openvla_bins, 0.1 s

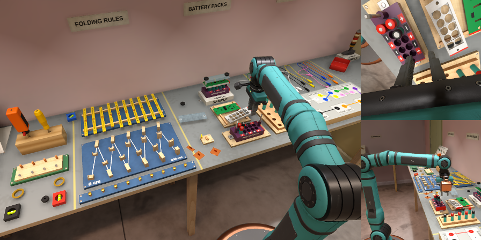R 330 -46 1073, 2 73 68, -14 -67 73, 29. Camera 809, -2 -74 -67

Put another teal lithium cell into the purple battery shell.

143 117 139 127 143 142 71
